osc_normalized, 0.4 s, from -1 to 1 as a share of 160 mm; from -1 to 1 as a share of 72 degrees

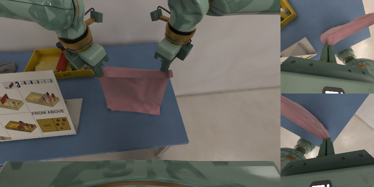R 416 -84 280, 9 8 -99, 78 -62 2, 2. L 391 134 285, 13 -6 -99, -60 -80 -3, 2. Base. Head 0 57. Camera 110 -1 594, 54 0 -84, 0 -100 0

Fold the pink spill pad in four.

[0.201, 0.022, -0.149, -0.002, -0.012, 0.000, 0.91, 0.200, 0.024, -0.156, 0.002, -0.017, 0.000, 0.97, 0.000, 0.000, 0.000, 0.000, 0.000]
